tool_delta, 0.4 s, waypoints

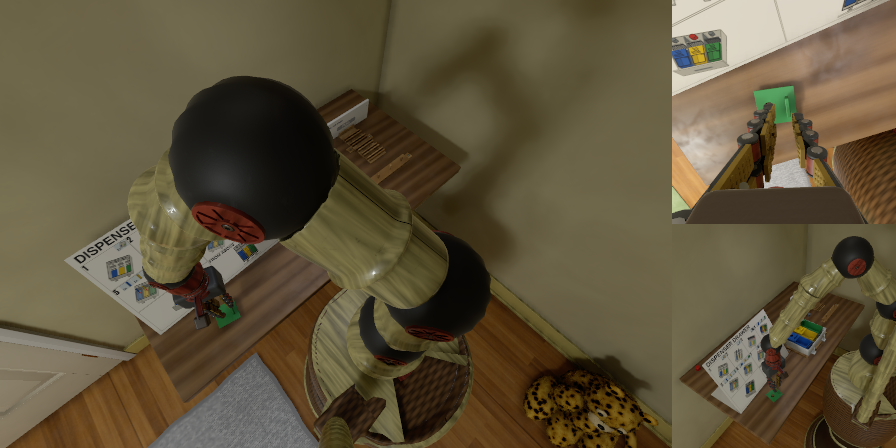R -289 777 196, 1 100 0, 91 -1 41, 20. Base. Camera 860, 0 87 49, 100 0 0

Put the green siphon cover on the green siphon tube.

R503505541500500489500 B500500500
